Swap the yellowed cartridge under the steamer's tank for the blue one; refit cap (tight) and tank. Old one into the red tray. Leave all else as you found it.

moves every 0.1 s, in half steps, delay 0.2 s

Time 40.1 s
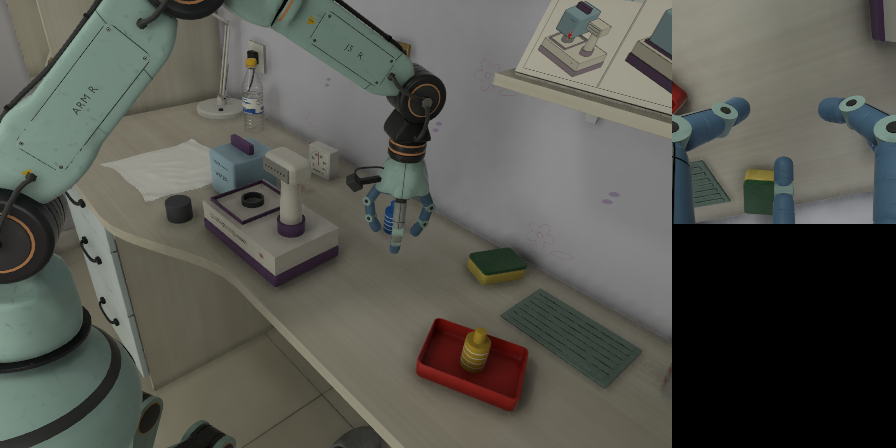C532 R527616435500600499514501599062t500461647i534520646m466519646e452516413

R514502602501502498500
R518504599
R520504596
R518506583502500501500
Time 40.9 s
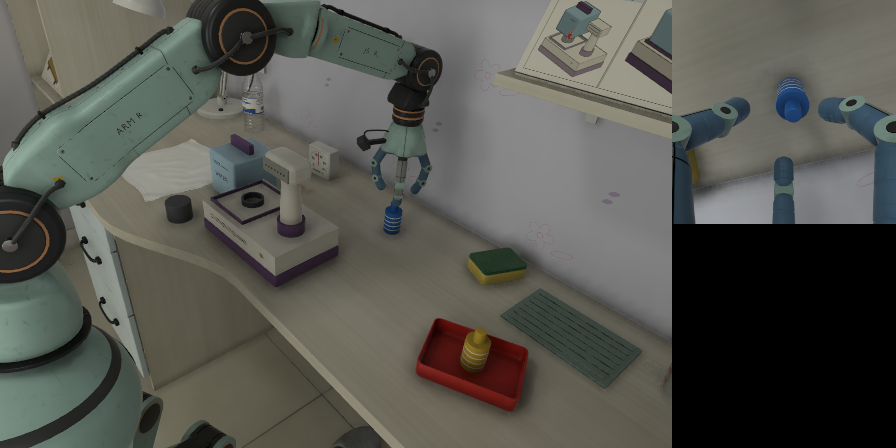C532 R535618474500600499515501599062t500461647i534520646m466519646e462538430

hold
R500500500
hold
R498502499t500506500i496497501m505497501
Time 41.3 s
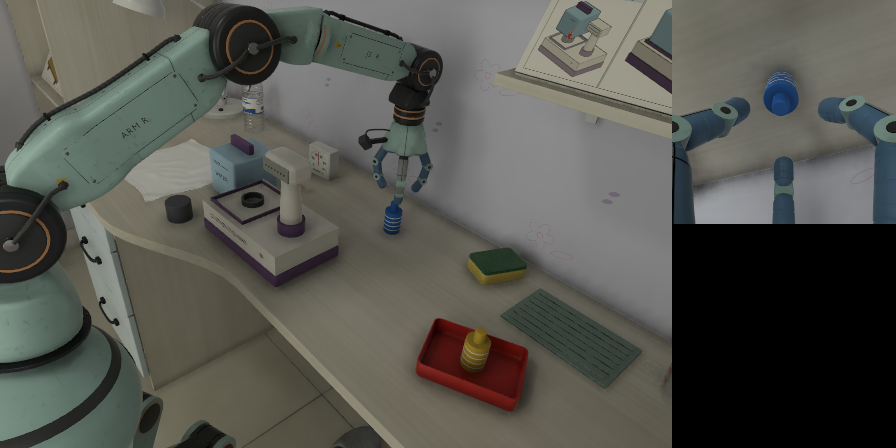C532 R535619475500600500515500599062t500461647i534520646m466519646e462539431

R496510495t500512500i490494501m510494501
R493518491t500512500i490494500m511494500
R495522490t500513500i489494500m512494500
R495524492501500498500t500513500i489494500m512493500
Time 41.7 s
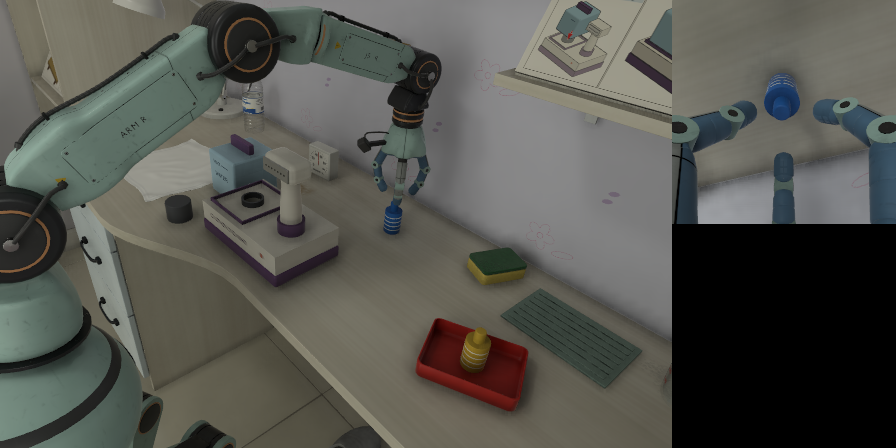C532 R534621474500600500515500599043t500471647i526515647m474515647e462538431

R498524496t500513500i489494500m511493500
R498520499t500506499i490494499m506496499
R500514500t500505499i494497499m506497499
R500508500t500502499i497498498m504498498
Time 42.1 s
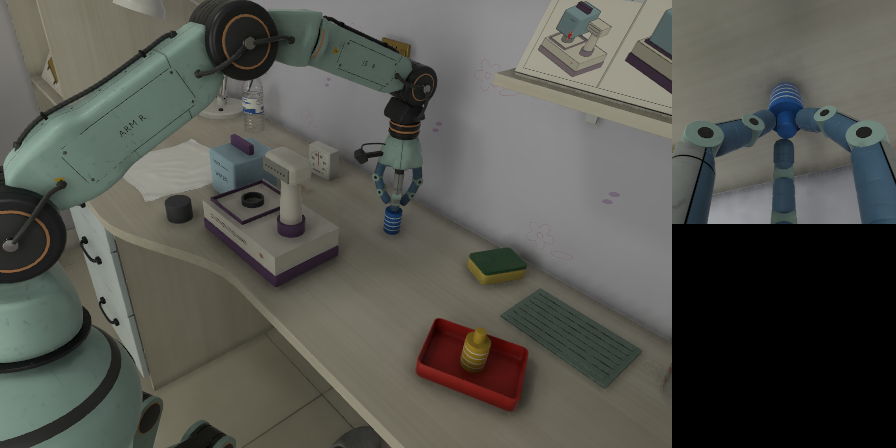C532 R534626473501600500515500599015t500486647i514508647m486508647e462538430

R500506500t500509496i490494494m513493493
Rt500516491i481489487m521488486
Rt500519489i477487484m524486483
R498498499t500519489i476486483m525486482
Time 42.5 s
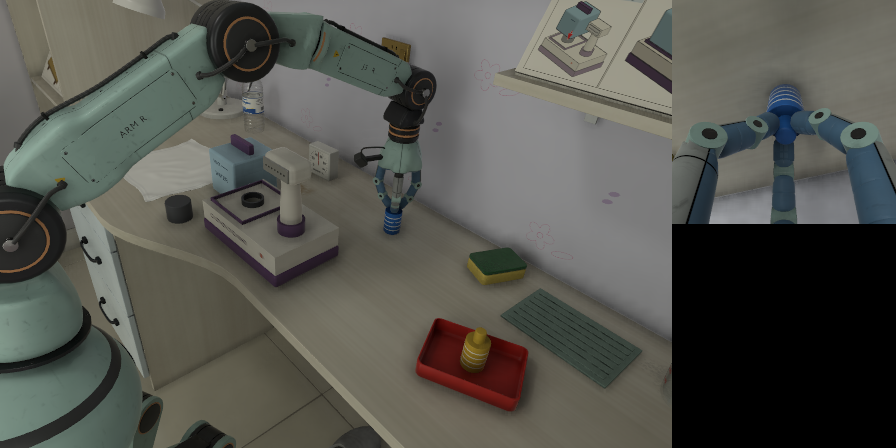C532 R534627473501600500515500599011t500488645i513507646m488507646e462538431

R497480501t500520489i474485482m526485481
R491460504t500518490i477487484m524486484
R470452508t500514493i481489489m519489488
R448448513i482490489
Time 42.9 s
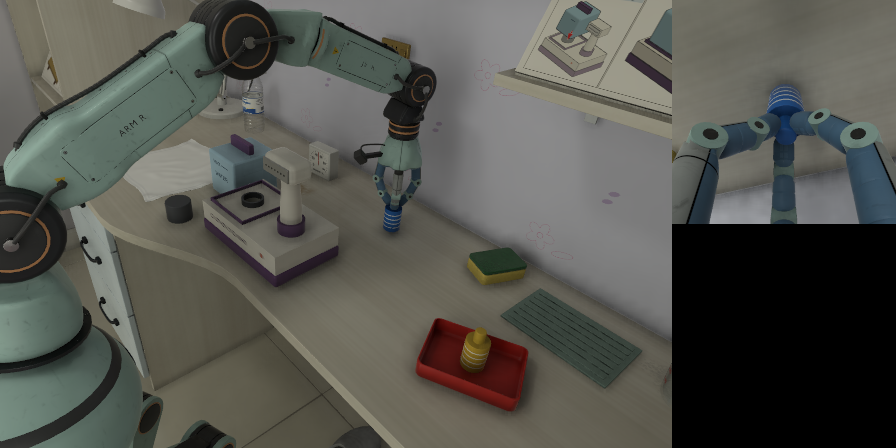C532 R532621473501600500515500599010t500488646i512507646m488507646e460536430

R426450514t500513493m519490488
R410454514t500514492i481489488m519489488
R401460510t500516491i479488486m521488486
R398464507t500518490i477487484m523487484
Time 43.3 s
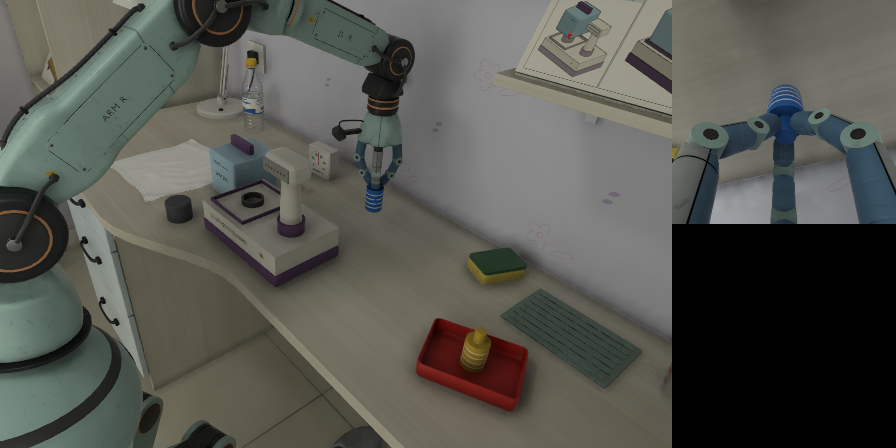C532 R517612477501600500515499599011t500488646i513507646m488507646e449523429

R401470501t500518489m524487483
R399474498
R397476492t500518490m524487484
R396480487
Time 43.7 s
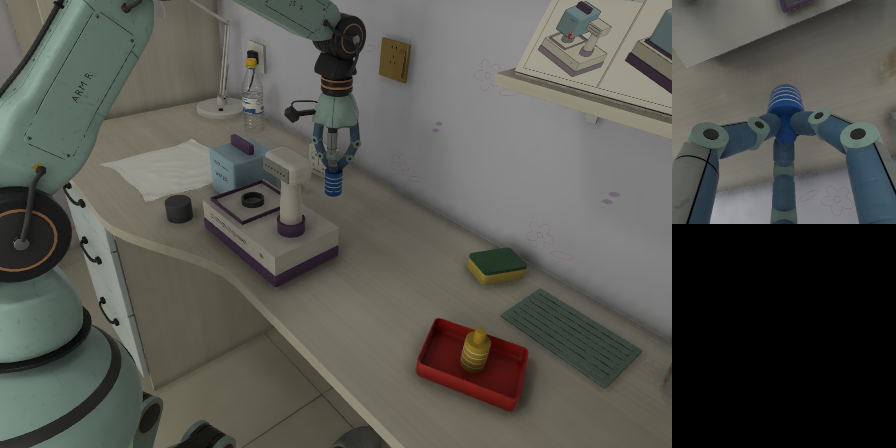C532 R492605477502600500515499599010t500489645i513507646m488507646e433510425

R396486482
R398490479
R410496474
R427502475
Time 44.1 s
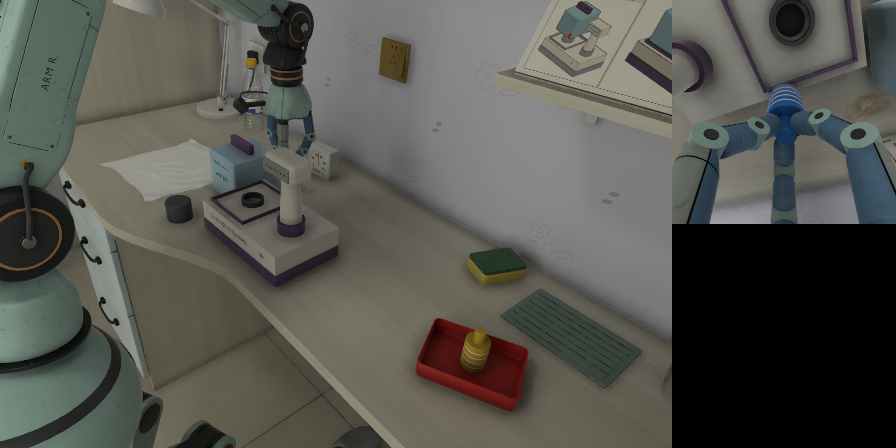C532 R469602474502600501515499599010t500489646i513507646m488507646e419500416

R449506481
R467508485
R485506491t500514492i480489487m520489487
Rt500511494i484491491m516491490
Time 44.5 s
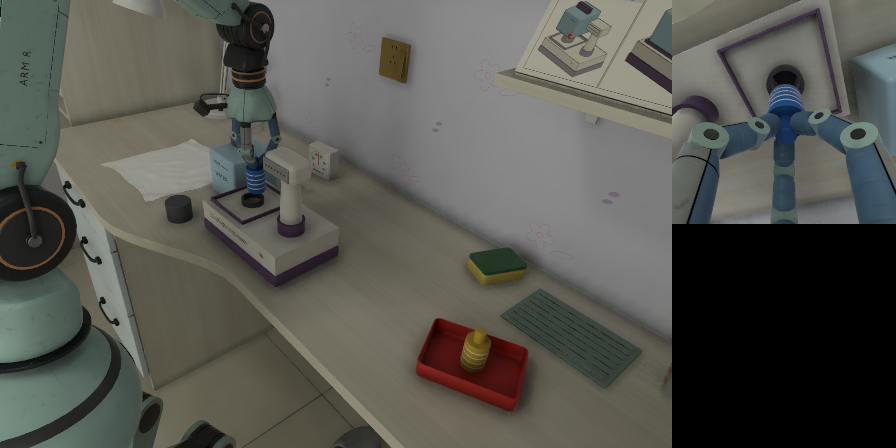C532 R460603470501600500515499599010t500489646i513507646m488507646e413497410

hold
Rm517491490
R500500500t500512494i483491490
R499504502502500501500
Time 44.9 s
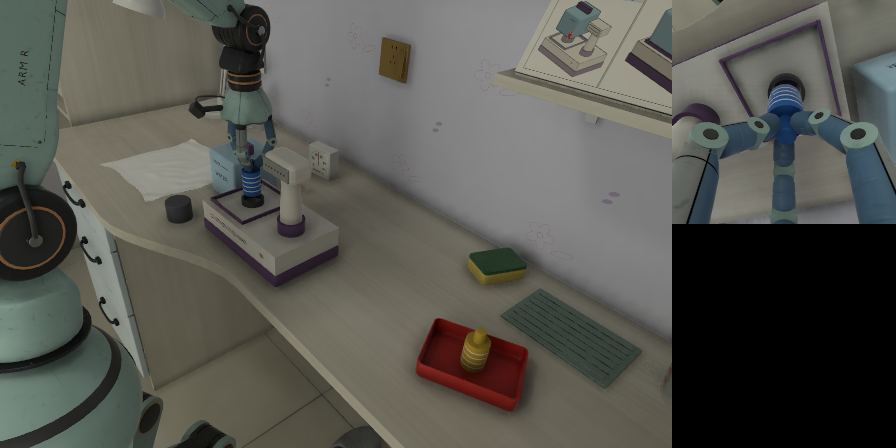C532 R459603470501600500515500599011t500488646i513507646m488507646e413497410

R501508503
R502512501
R500516500
R498518499
R498520499
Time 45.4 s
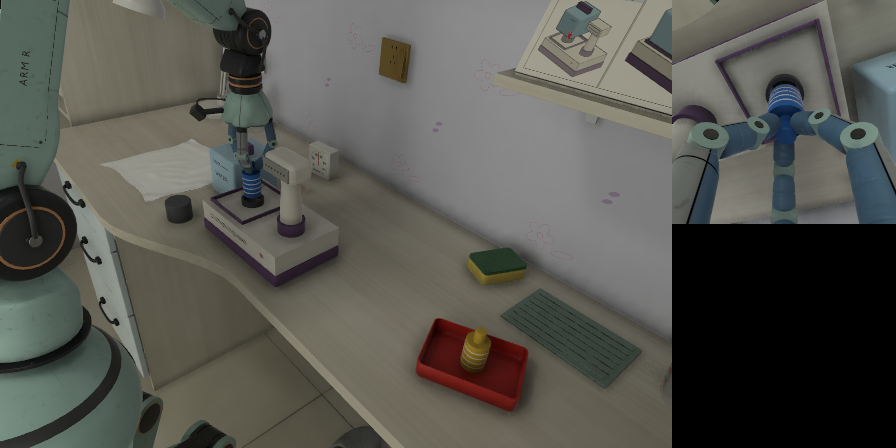C532 R459606470500600501515499599011t500488646i513507646m488507646e414497411

R500526500
R500530500
R500532500
R500534500
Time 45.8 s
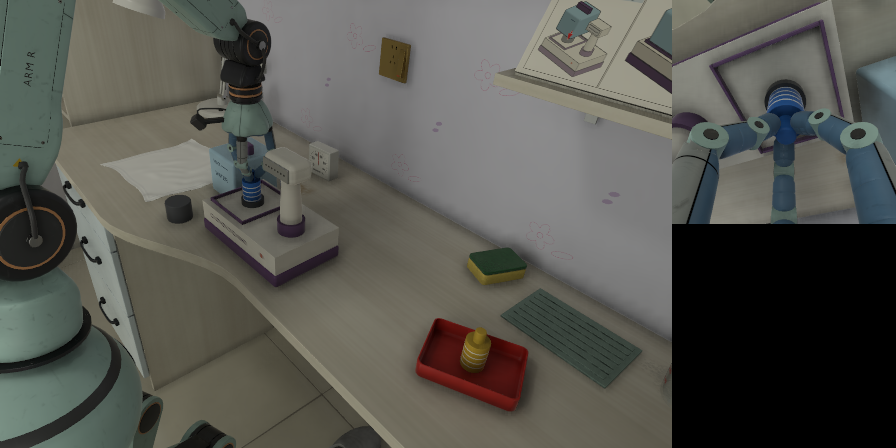C532 R459612470500600501515499599011t500488646i513507646m488507646e415498414

R500528500
R498522499
R498518499
R500512500
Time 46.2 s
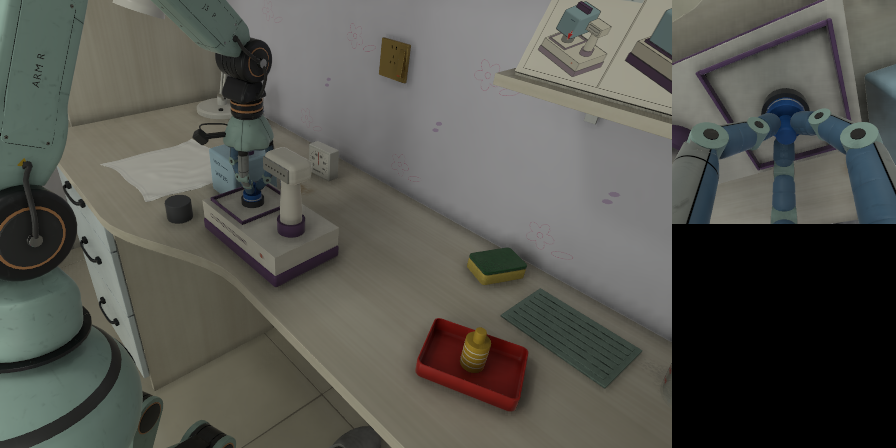C532 R459618470500600501515499599011t500488646i513508646m488507646e418500417

hold
hold
hold
R500498500t501509495i488493493m513493493
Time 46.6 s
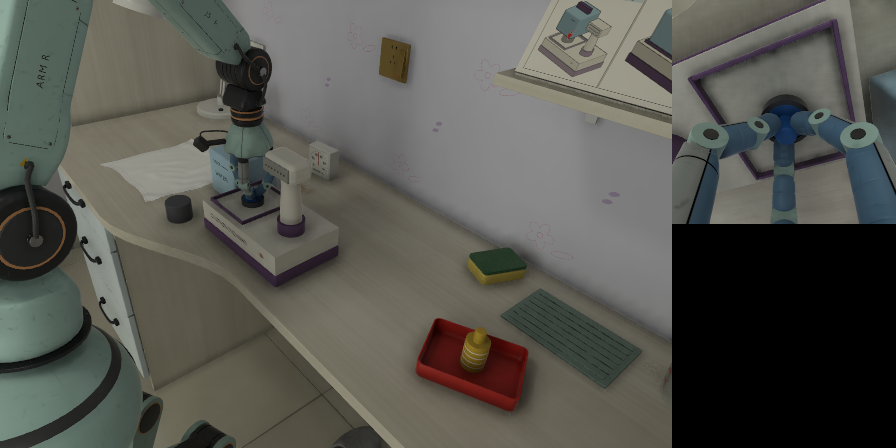C532 R459620470500600501515499599011t500488646i513508646m488507646e418501417

R500496500t500503499i496498498m504498498
Rt500499500i501501500m499500500
R500496500t500497500i502502500m497501500
R500482500t500495500i504502500m496502500
R497468501t500481500i515508500m486509500
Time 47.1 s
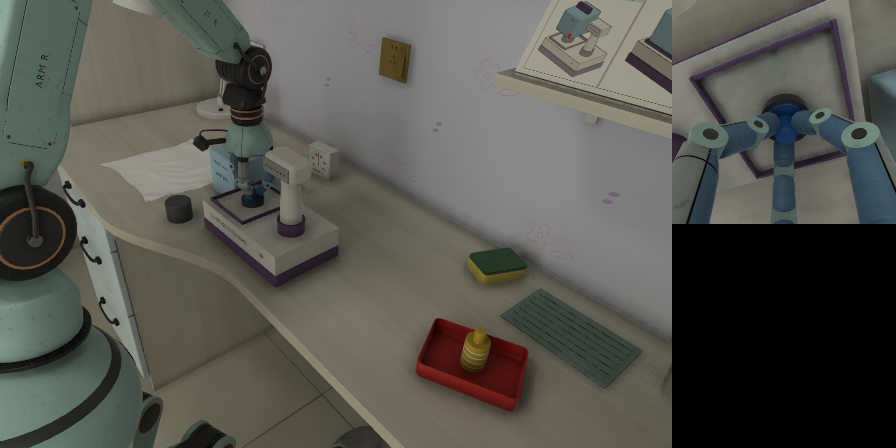C532 R459619470500600501515499599015t500486646i514509646m486508647e418500417

R485462505500496500500t500472500i524513500m477514500
R466464510500490500500t500474500i522512500m477513500
R441474513500484500500t500484500i514508500
R417488513499478502500
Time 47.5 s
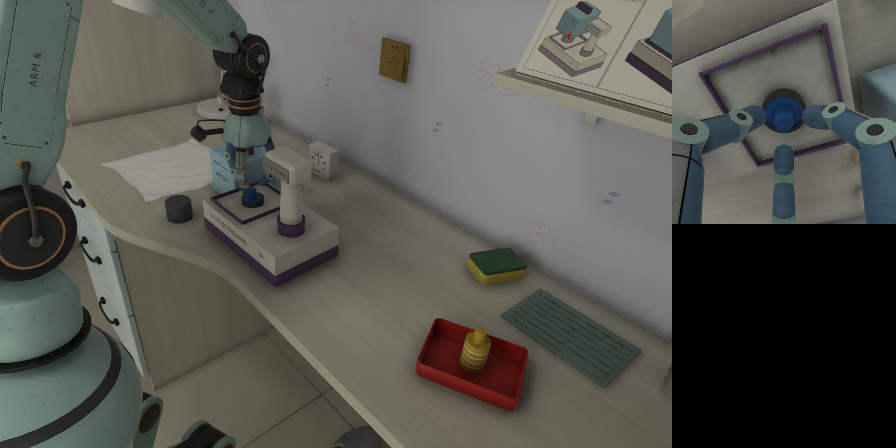C532 R456612471501600501513499599055t500464647i531518647m470517647e414498413

R405506515499472502500
R403522514499466502500m499501500
R406538516499464502500
R413548520499466502500
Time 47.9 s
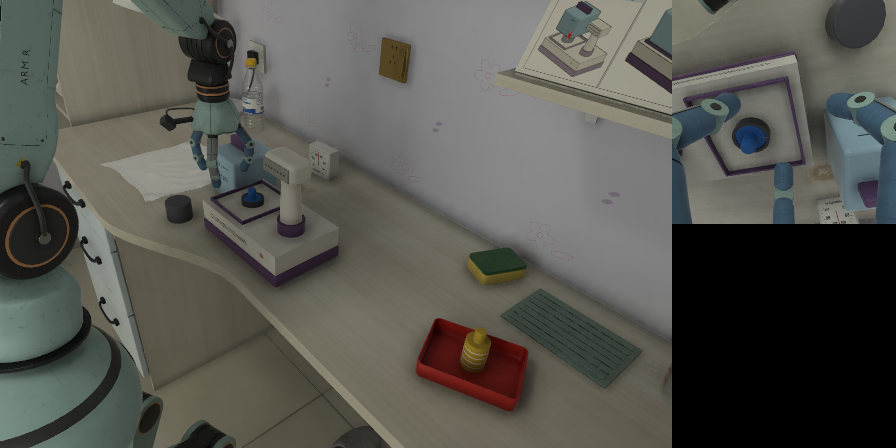C532 R438611474501600501494499600077t500453647i540523647m459523647e409496411

R427552524499472502500
R445548525501478503500
R463538522501486503500
R478526517502492501500
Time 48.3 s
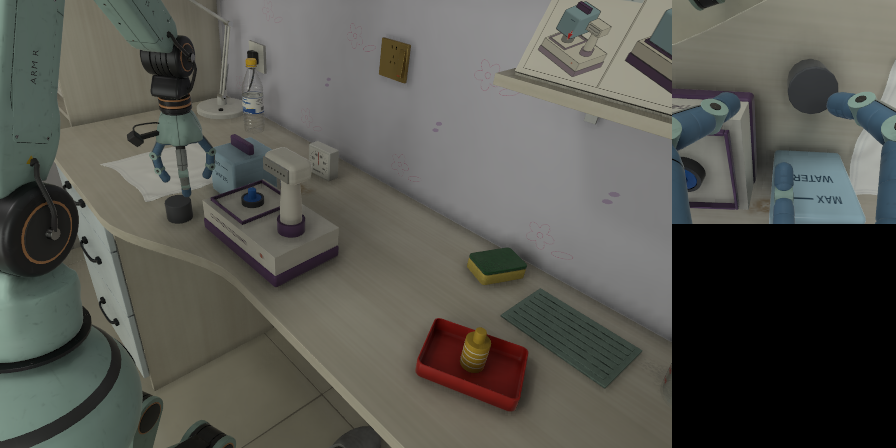C532 R421622480500600499471501596077t500453647i540523647m459523647e408500419

R490512508502496501500
R496504502
hold
R500500500500500500500
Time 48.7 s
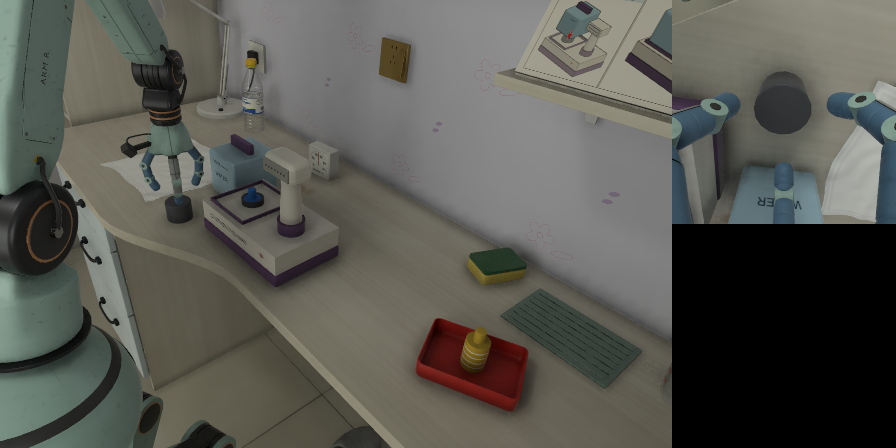C532 R416627483499600500465500594077t500453647i540523647m459523647e408501423

R501502498t500505500i496498500m504498500
R500512496
R500524496t500505500i496498500m504497500
R500532496t500505500i496497500m504497500
R499534495t500505500i496497500m504497500
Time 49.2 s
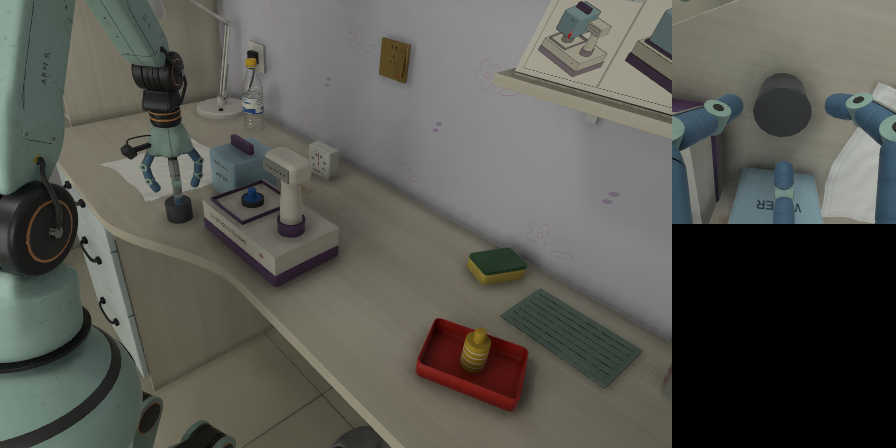C532 R416628482500600500465500594070t500457647i537522647m462522647e409502425

R499530497t500505500i496497500m505498500
R500524500t500505500i495498500m505498500
R500518500t500505500i495498500m505498500
R500510500t500505500i495498500m505497500
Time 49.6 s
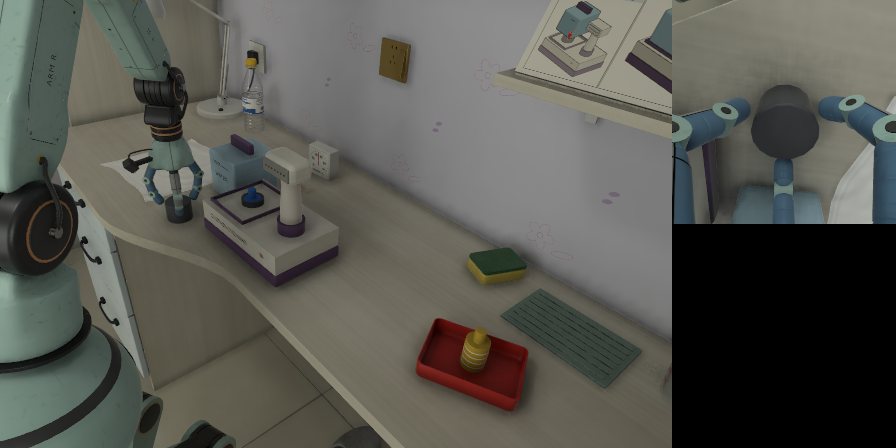C532 R416636481499600500465500594058t500464647i532518647m468519647e410505429

Rt500505500i495497500m504497500
Rt500506499i493495498m507495498
Rt500517494i478487491m522487491
R500498500t500527487i466480480m534480480
R501480498498498499500t500530486i464479478m536479478
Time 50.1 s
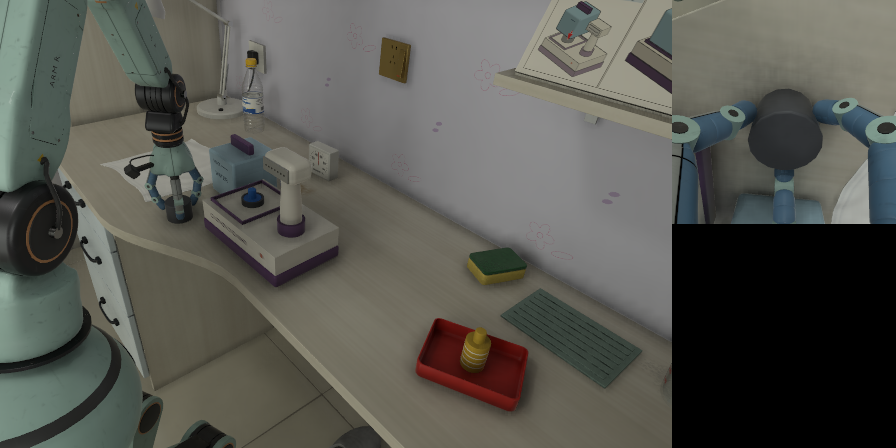C532 R416637482500600500465500594050t500468647i529517647m471517647e410505430

R504458500501496498500t500529486
R518438501501490498500
R535426500500484500500
R553422497499478502500
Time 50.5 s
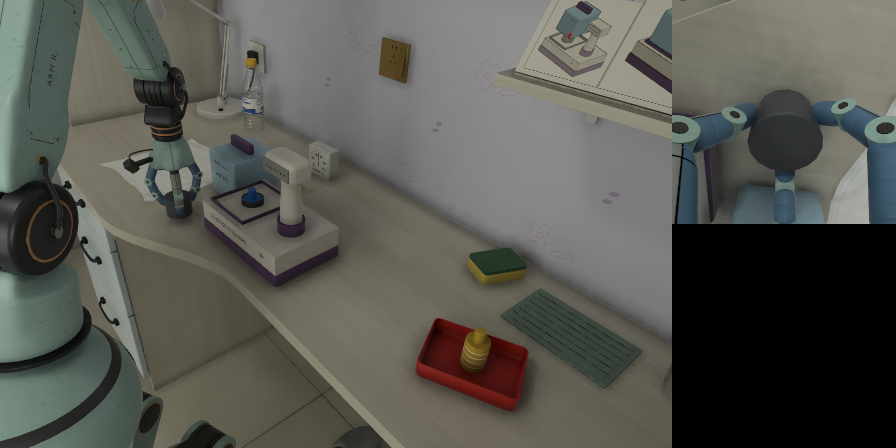C532 R417631481500600500463500593048t500469646i528516646m472518646e409502424

R565428492500472500500
R575438487498468499500
R583448482498466499500
R592464476500466500500
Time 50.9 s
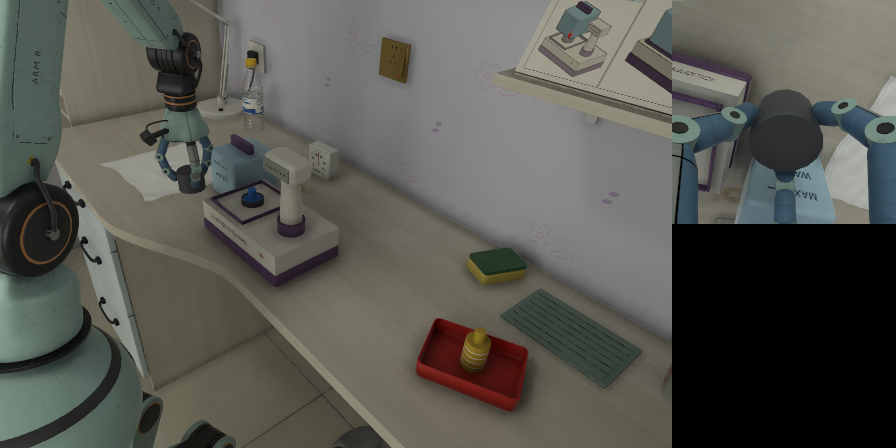C532 R432613479500600500443500582048t500469646i528516646m472518646e410497414

R592478471500470500500
R583494475499474497500
R572506478499480497500
R553512485498488499500i464480479m535477478
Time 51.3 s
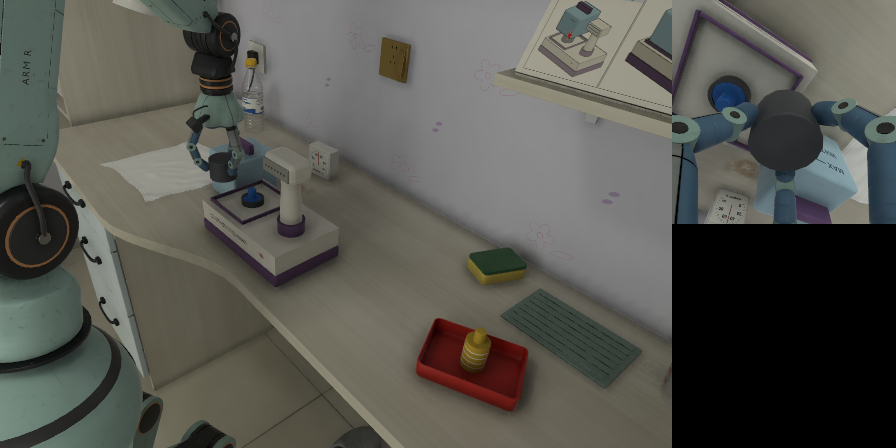C532 R449607474499600500428499569048t500469646i528516646m472518646e412497412

R534512490498492499500
R517508494
hold
hold
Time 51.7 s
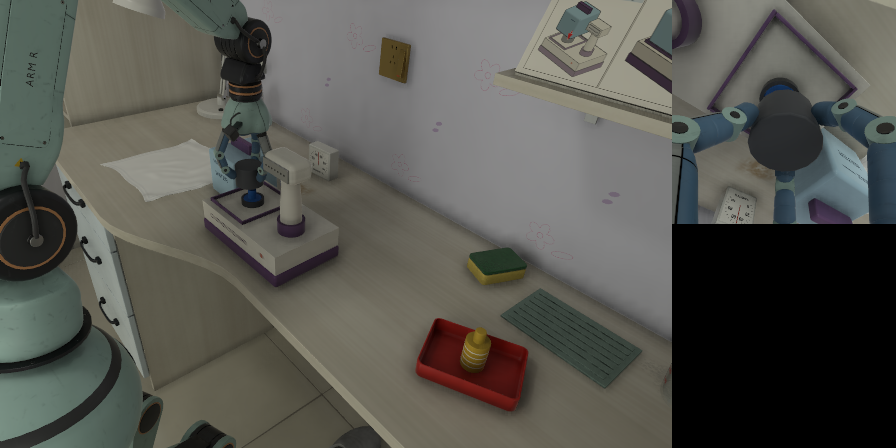C532 R459609470500600500421500562048t500469646i528517646m472517646e415498414

hold
R497514501
R496526500501500498500
R498528499
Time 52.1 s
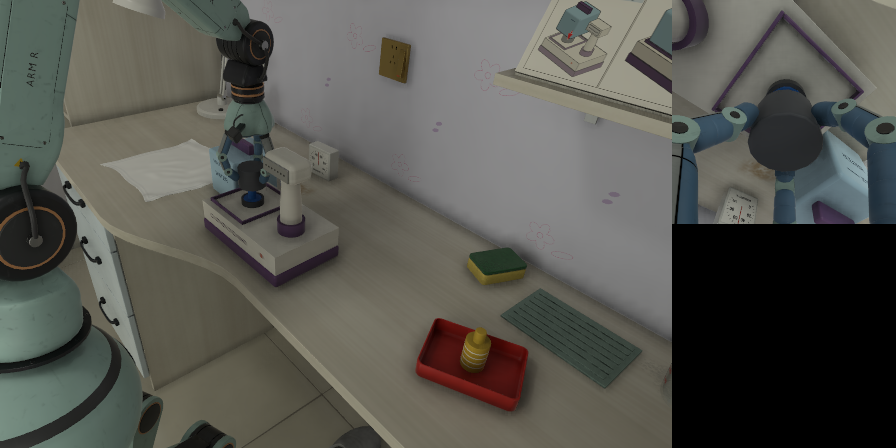C532 R459611470500600500421500562048t500469646i528517646m472517646e416499414

R500524500
R500522500
R500518500
R500512500
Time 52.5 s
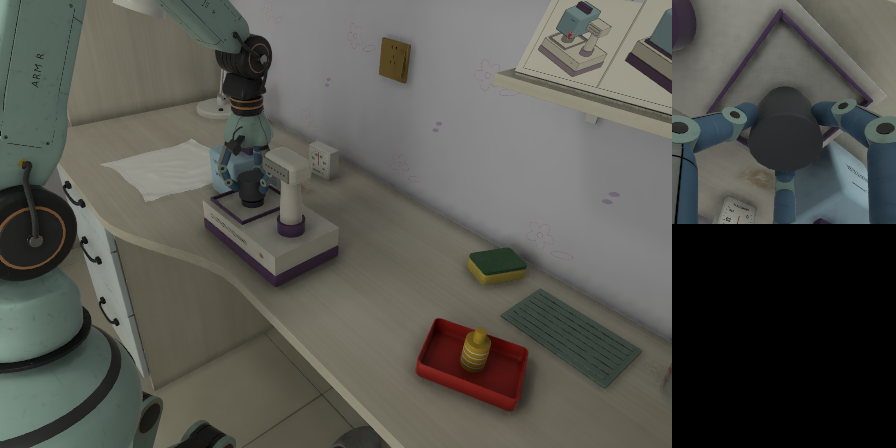C532 R459616470501600500421500562048t500469646i528517646m472517646e417500416

R500506500500504500500
R500502500500514500500
R500500500500528500500
R498500499500546500500
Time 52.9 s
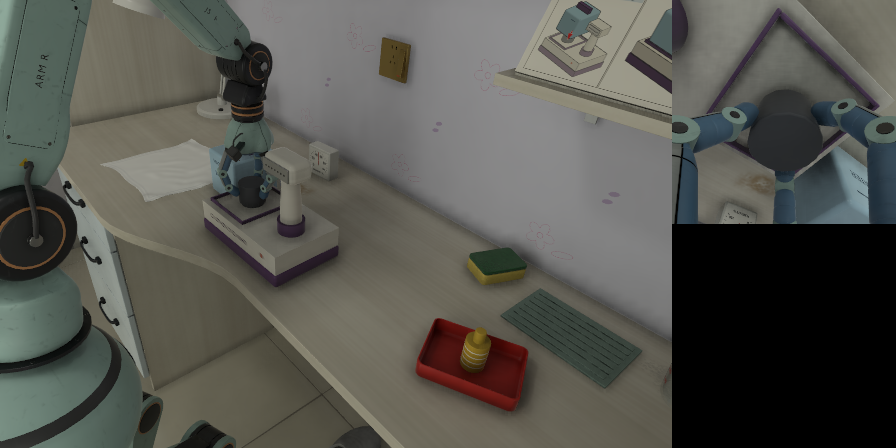C532 R459618470500600500426500568048t500469646i528516646m472517646e418500417

R498500499500564500500
R498500499500584500500
R497500501500598500500
R497500501500604500500
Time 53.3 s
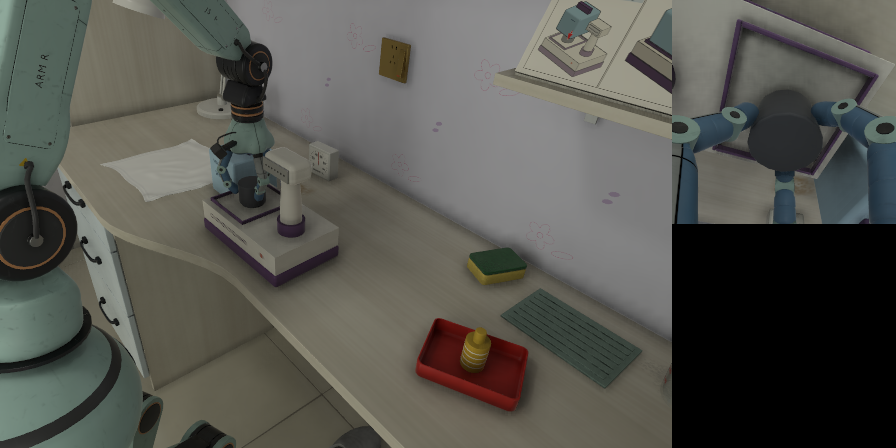C532 R459618470500600500473500596048t500469646i528517646m471517646e418500417

R497500501500604500500
R497500501500604500500
R497500501500606500500
R499500502500606500500
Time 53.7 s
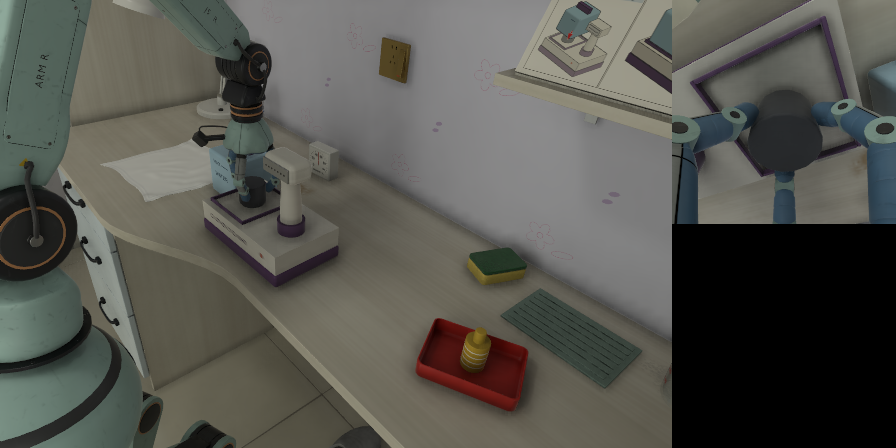C532 R459618470500600500550500587048t500469646i528517646m471517646e418500417

R499500502500606500500
R499500502500606500500
R499500502500604500500
R500500500500604500500
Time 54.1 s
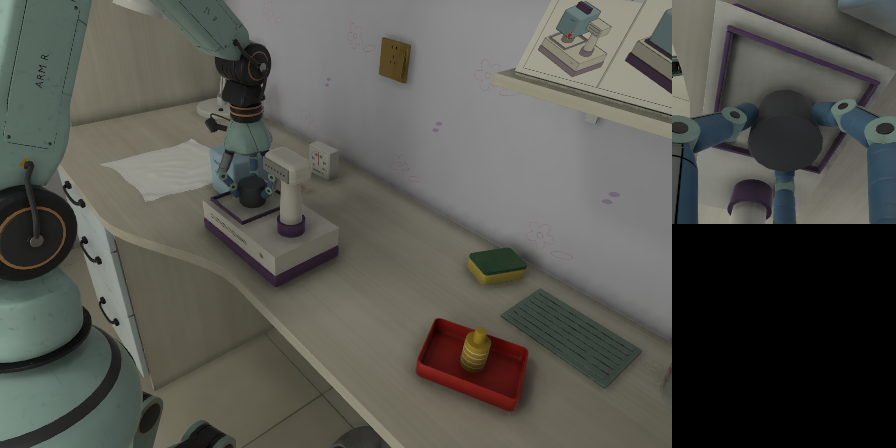C532 R459618471500600500597500524048t500469646i528517646m471517646e418500417

R500500500500604500500
R499500502500604500500
R499500502500604500500
R500500500500604500500
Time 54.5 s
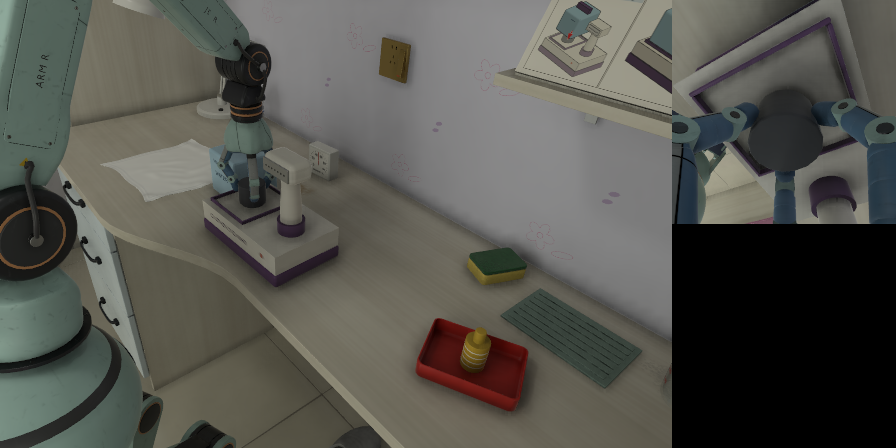C532 R459618471501600500589500455048t500469646i528517646m472518646e418501417

R500500500500604500500
R500500500500606500500
R500500500500602500500
R500500500500590500500
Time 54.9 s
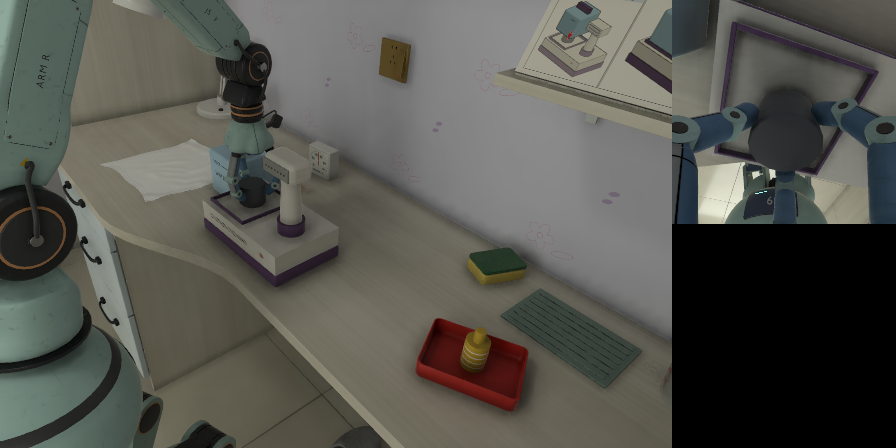C532 R459619471501600500530500405048t500469646i528516646m472518646e418501418

R500500500500570500500t500528487i464481479m534476478
R498500499500542500500
hold
hold
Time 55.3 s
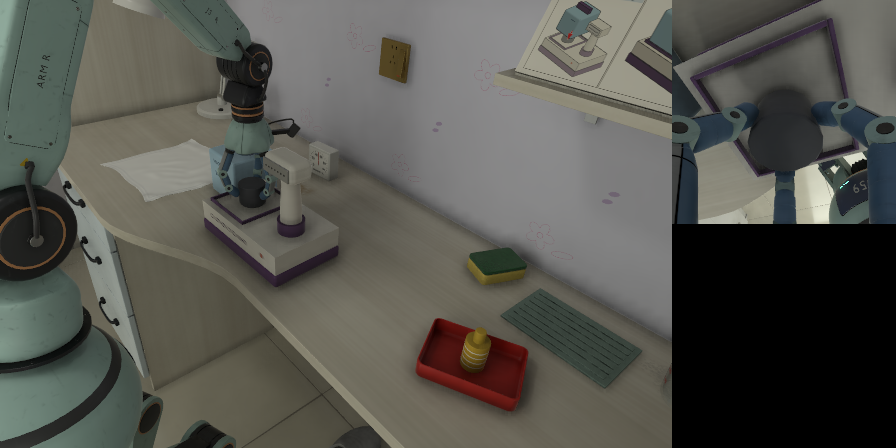C532 R459619471501600500478500402048t500469646i528517646m471517646e418501418

hold
R498500499500504500500t500515495i480490492m519487492
R497500498500506500500t500501500i499500500m501500500
Rt500498500i502501500m498501500
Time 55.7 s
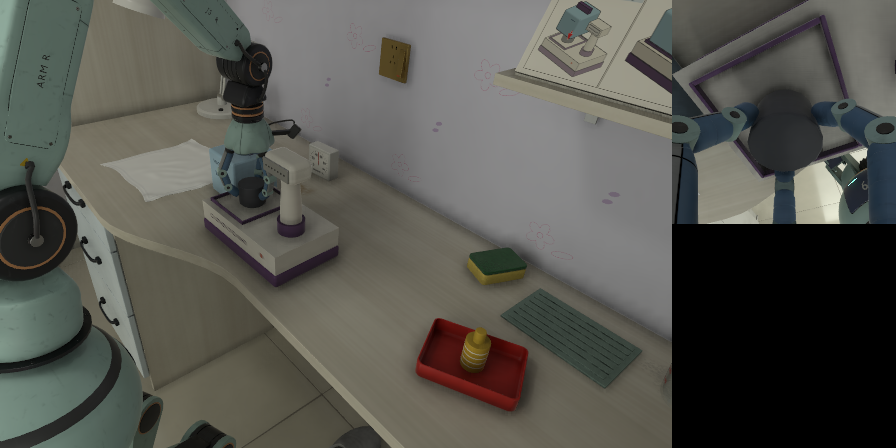C532 R459619471501600500475500403049t500468646i528517646m471517646e418501418

R498500499500496500500t500497500i503502500m496502500
R498502499500468500500t500495500i504503500m495502500
R498500499500436500500t500494500i504503500
R500500500499412502500t500496500
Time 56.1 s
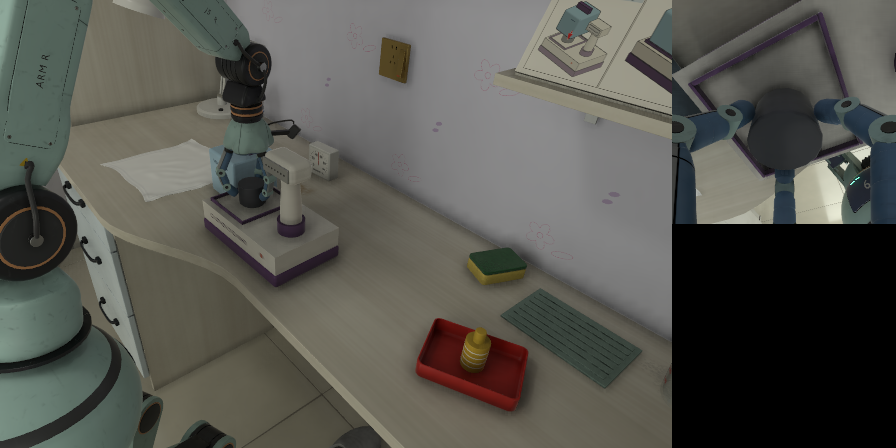C532 R459619471501600500491500400059t500463646i533519646m467519646e418501417

R500500500499396502500i501500500
R500500500502392501500
R501500498502390501500
R501500498500390500500
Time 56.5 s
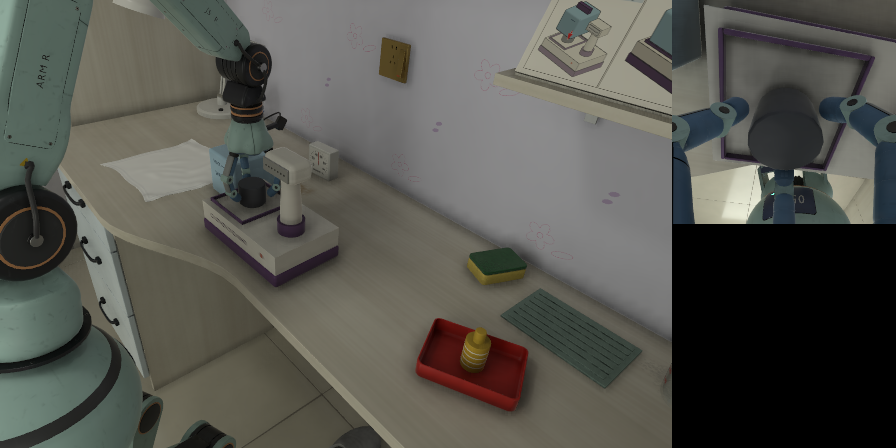C532 R459619471500600500563500423063t500460646i534520646m466520646e418501417

R502500501500392500500
R499500502500392500500
R500500500500392500500
R500500500500390500500
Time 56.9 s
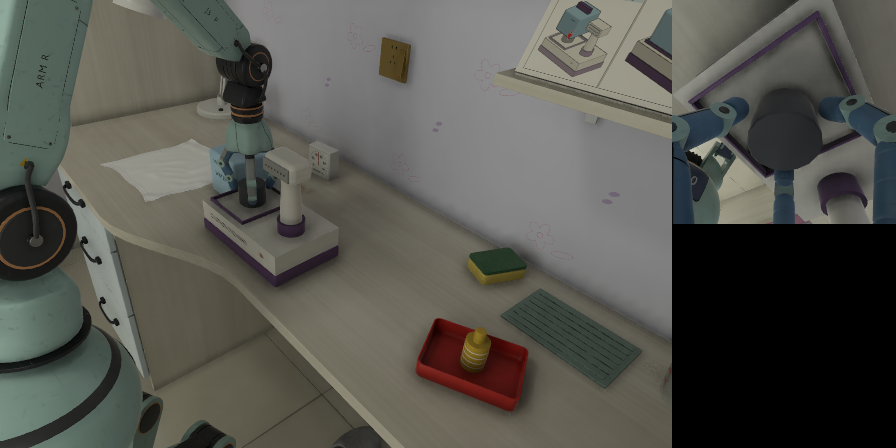C532 R459619471500600500599500484063t500460646i534520646m466520646e418501417

R500500500500392500500
R500500500500390500500
R500500500500390500500
R500500500500392500500
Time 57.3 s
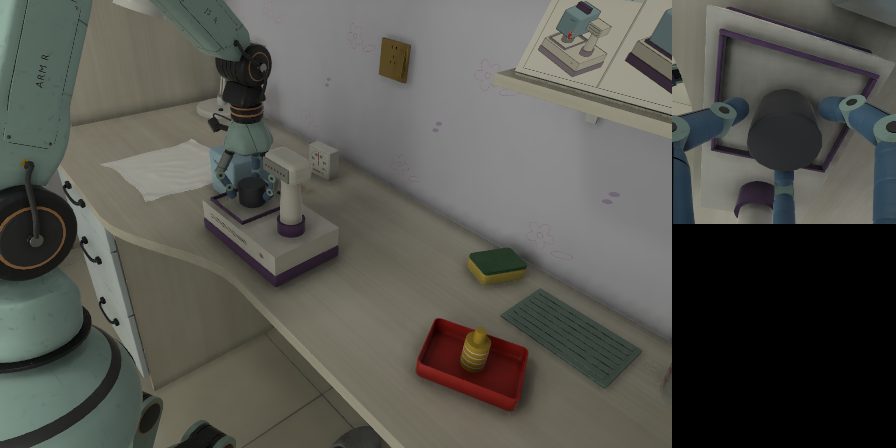C532 R459619471500600500571500571063t500460646i534520646m466520646e418501417

R500500500500390500500
R500500500500392500500
R500500500500392500500
R500500500500392500500
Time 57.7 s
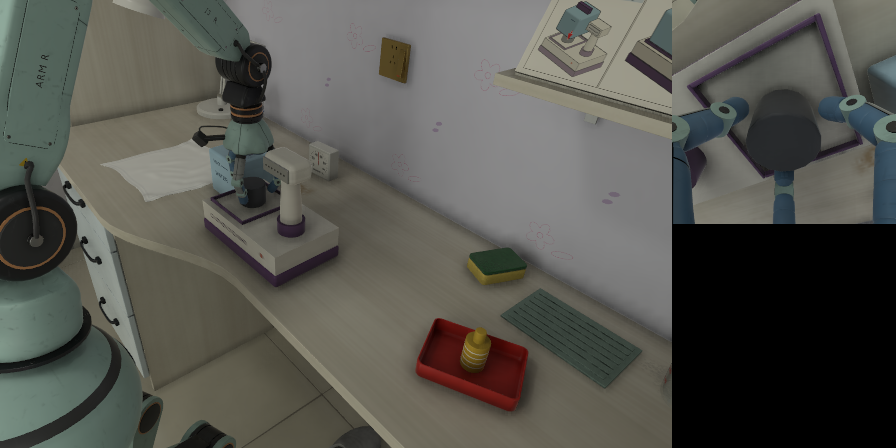C532 R459619471500600500505500600063t500460646i534520646m466520646e418501417

R500500500500394500500
R500500500500406500500
R500500500500422500500
R500500500500454500500
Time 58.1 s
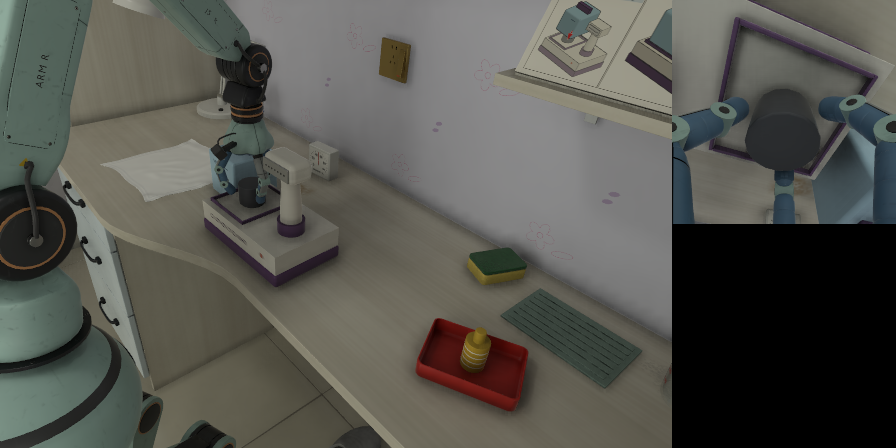C532 R459619471500600500433500574063t500460646i534520646m466520646e418501417

hold
hold
R500500500500504500500t500506500i495497500m505497500
Rt500502500i497498500m503498500
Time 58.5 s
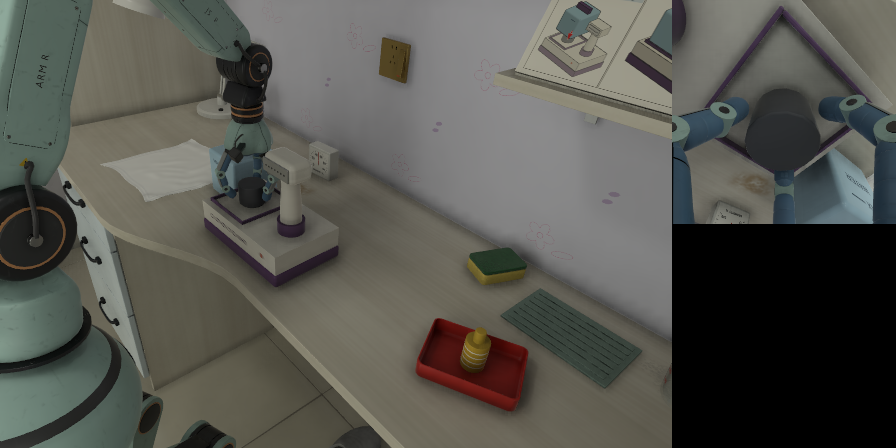C532 R459619471500600500420500559063t500460646i534520646m466520646e418501417

R500500500500504500500t500512497i484491495m516491495
R500500500500508500500t500505500i496498500m504498500
R500500500500530500500t500500501i500500501m500500501
R500500500500558500500t500511497i486493495m514491495
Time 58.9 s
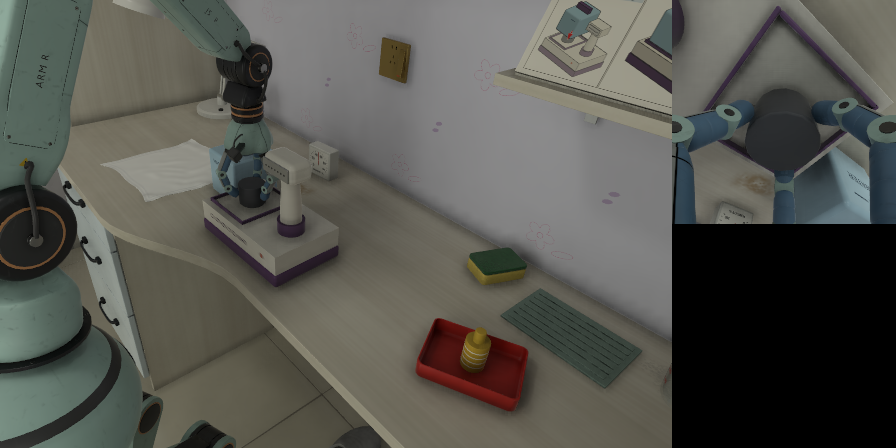C532 R459619471500600500422500563051t500466646i529516646m471517646e418501417

R500500500500582500500t500523491i471484486m528482486
R500500500500600500500t500530487i464480479m536478478
R500500500500608500500i465481479
R500500500500610500500i466482480m534478479
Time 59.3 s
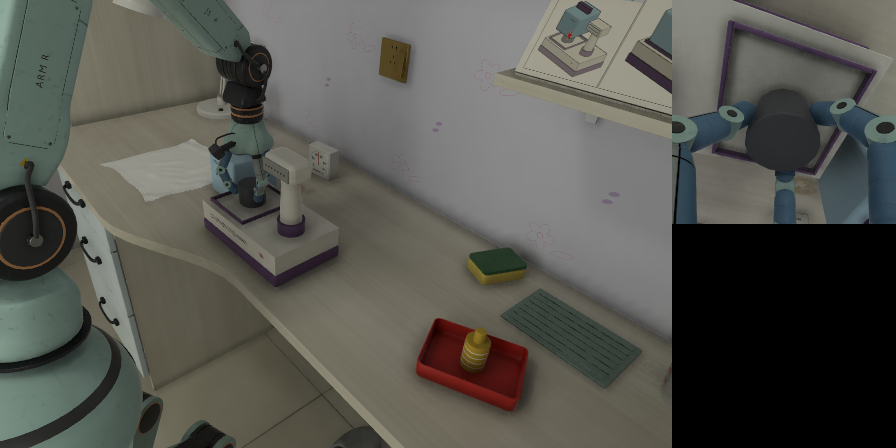C532 R459619471500600500480500598048t500467646i527515646m472518646e418501417

R500500500500610500500
R501500498500608500500m534477479
R501498498500610500500
R501500498499610502500
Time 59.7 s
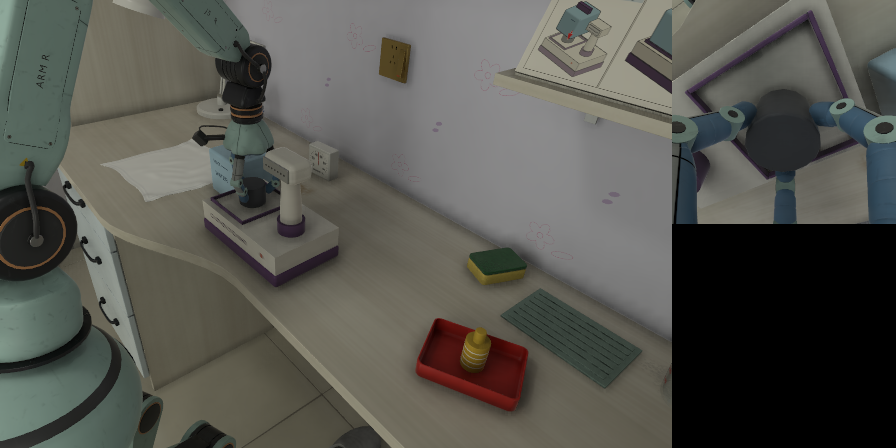C532 R459619471501600500559499581048t500468646i527515646m472518646e418501418

R501500498500610500500
R498498499500608500500
R498500499500610500500
R499500497500608500500
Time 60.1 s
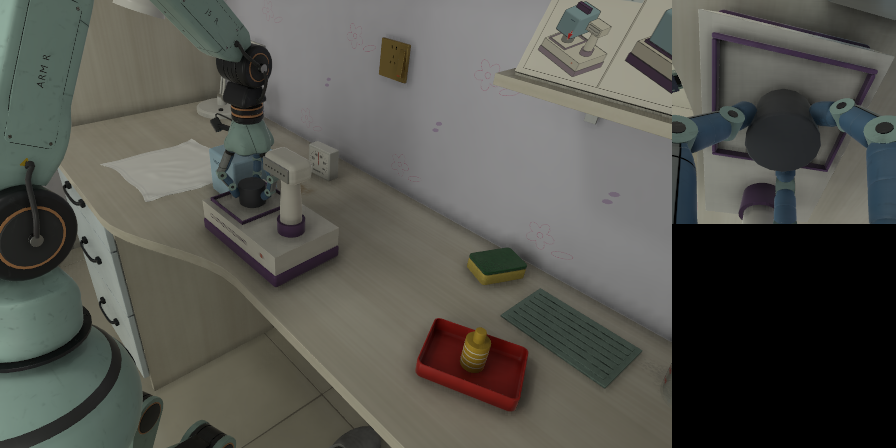C532 R459619471500600500600500510048t500468646i527515646m472518646e418501418

R498498499500608500500
R498500499500610500500
R498500499500610500500
R498498499500608500500
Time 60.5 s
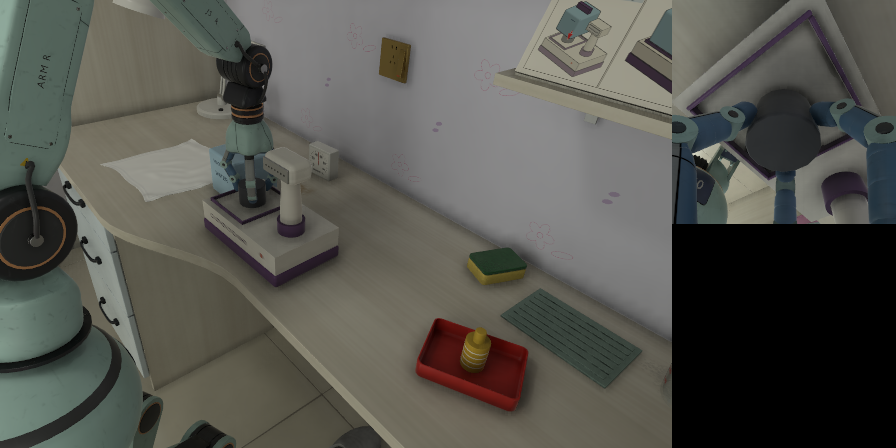C532 R459619471501600500574499433048t500468646i527515646m472518646e418501418

R498500499500608500500t500527488i465482480m533476479
R498500499500608500500
R497498501500592500500
R497498501500574500500
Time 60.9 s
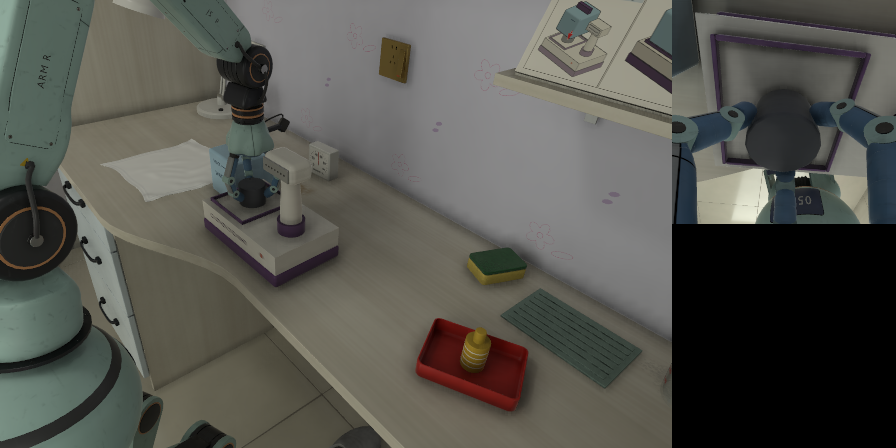C532 R459619471500600500503500400048t500468646i527515646m472517646e418501418

R497498501500540500500
hold
hold
R500500500500500500500
